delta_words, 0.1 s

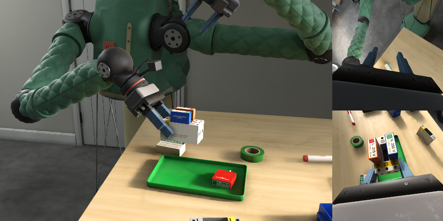R 13 335 762, 66 67 -34, -32 -15 -94, 54. L 81 115 1000, -58 75 33, 81 51 27, 54. Camera 449, 0 35 94, 100 0 0

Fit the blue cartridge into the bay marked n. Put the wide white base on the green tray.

R right 3 down 21 near 18 tipaway 7 cw 5 tipright 3 close 10 L right 0
